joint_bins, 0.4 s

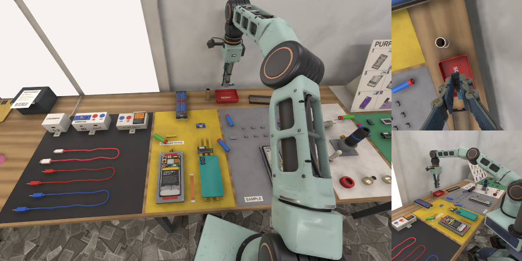R joints -11 62 34 39 -30 84 -82, 661 250 99, 1 0 -100, 92 40 0, 13. Torso joints 219. Base. Camera -10 160 595, 57 20 -79, 33 -94 0

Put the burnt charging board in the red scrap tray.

133 136 124 152 126 99 134 15 128 128 128 128
